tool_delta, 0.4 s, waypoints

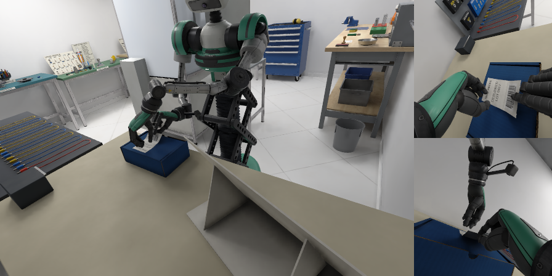R -271 426 803, -48 50 -72, -41 -85 -32, 0, tips 16 41 123, 18 51 125, 6 45 62, -10 43 56, -22 42 51. L -292 418 726, 7 100 2, 98 -7 20, 15, tips 15 -31 124, 21 -62 125, 4 -62 126, -12 -63 121, -27 -65 110. Base. Camera 1333, -6 51 86, 99 11 0

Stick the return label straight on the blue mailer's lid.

R500500499500500500500t505513495i501485494m500500500r500500500l501499500 L512486505496500500501t500500500i500500500m500500499l500500500 B500500500
